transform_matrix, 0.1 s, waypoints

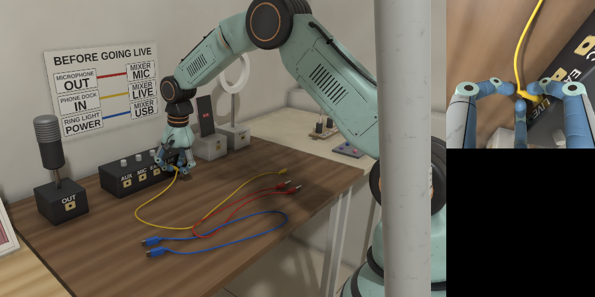R 578 16 38, 10 -1 -99, 99 2 10, 23, tips 0 -19 133, 17 9 133, -17 10 132. Base. Camera -166 620 493, 63 -68 -38, -73 -68 0
matrix: -0.020 0.995 0.102 0.578 1.000 0.021 -0.008 0.016 -0.011 0.102 -0.995 0.038; gripper: 0.023; thumb: 0.000 -0.019 0.133; index: 0.017 0.009 0.133; middle: -0.017 0.010 0.132
base: 0.000 0.000 0.000

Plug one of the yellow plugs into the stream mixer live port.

matrix: -0.023 0.995 0.094 0.570 1.000 0.024 -0.006 0.015 -0.008 0.094 -0.996 0.055; gripper: 0.026; thumb: 0.000 -0.021 0.133; index: 0.019 0.010 0.133; middle: -0.019 0.011 0.132
base: 0.001 -0.001 0.000
